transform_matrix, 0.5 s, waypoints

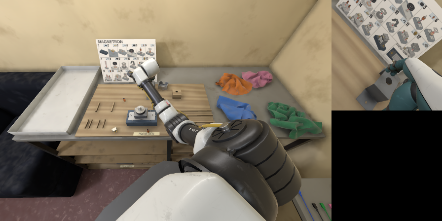R 590 -365 121, 0 1 -100, 91 -41 -1, 92, tips 15 -7 124, 23 101 125, 6 100 125, -10 41 66, -21 39 60. Base. Head -41 53. Camera 49 -52 677, 45 -39 -80, -65 -76 0
matrix: 0.414 0.910 -0.002 0.590 0.910 -0.414 0.012 -0.365 0.010 -0.006 -1.000 0.121; gripper: 0.092; thumb: 0.015 -0.007 0.124; index: 0.023 0.101 0.125; middle: 0.006 0.100 0.125; ring: -0.010 0.041 0.066; little: -0.021 0.039 0.060
base: 0.000 0.000 0.000
head: -0.710 0.926

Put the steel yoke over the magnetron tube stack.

matrix: 0.638 0.770 0.000 0.626 0.770 -0.638 -0.001 -0.405 -0.001 0.000 -1.000 0.109; middle: 0.006 0.101 0.125; ring: -0.010 0.041 0.065; little: -0.021 0.039 0.059
head: -0.709 0.926
